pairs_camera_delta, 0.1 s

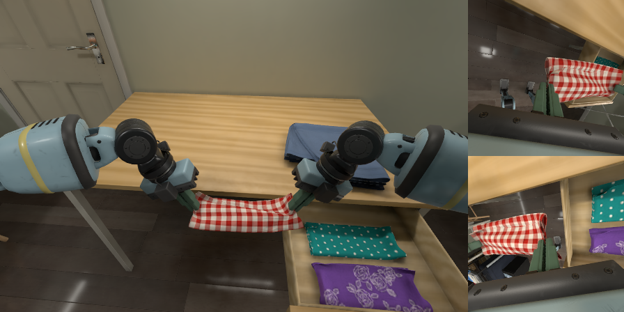R 148 119 510, -41 69 59, 91 32 25, 3. L -100 119 514, 40 71 58, 92 -30 -27, 3. Base. Head 5 40. Camera 1292, 0 -76 -65

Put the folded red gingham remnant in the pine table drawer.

R: position x=+0 y=+0 z=+0 grip=+1 | L: position x=+0 y=+0 z=+0 rotation rx=+0.0 ry=+0.0 rz=-0.1 grip=-3 | base forward=-3 left=-34 turn_left=+0.1 | head pan=+0.0 tilt=-0.1
